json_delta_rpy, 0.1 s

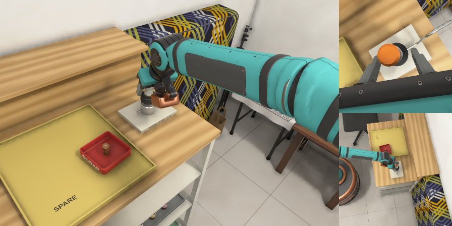R 685 -315 913, 40 -27 -88, -56 -83 0, 66. Camera 311 295 1438, 33 -68 -65, -86 -50 10

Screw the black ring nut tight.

{"arm": {"position": {"x": 0.0, "y": -0.1, "z": -7.9}}}
